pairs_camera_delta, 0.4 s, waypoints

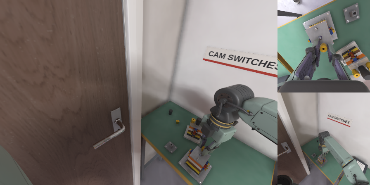R 268 221 455, 0 84 55, -30 -52 80, 18. Base. Camera 548, 0 -84 -55

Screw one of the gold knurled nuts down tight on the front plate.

position x=+1 y=+0 z=+0 rotation rx=+0.0 ry=+44.1 rz=+28.9 grip=-5 | base forward=+0 left=+0 turn_left=+0.0
